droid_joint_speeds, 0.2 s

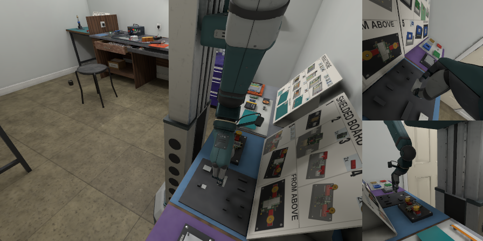R joints 79 80 135 -74 14, 139 -279 60, 15 -1 -99, 0 -100 1, 13, tips 15 26 125, 15 65 126, 7 43 66. Torso joints 908. Base. Camera 165 -620 483, -36 73 -58, 88 47 4

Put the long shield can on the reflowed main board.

[-0.02, -0.28, -0.13, 0.39, 0.06, 1.00, 0.000, 0.000, 0.000, 0.000, 0.000, 0.000, 0.000, 0.000, 0.000, 0.000, 0.000, 0.000, 0.00]
